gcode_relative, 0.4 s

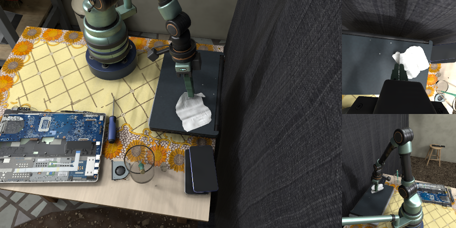R 324 95 91, 20 6 -98, 71 -69 10, 2. Camera 721 -254 802, -44 30 -85, 59 81 -2

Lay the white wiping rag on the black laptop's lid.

G91 G1 X-28.8 Y27.2 Z-16.7 A1.4 B0.8 C0.4 S0.0
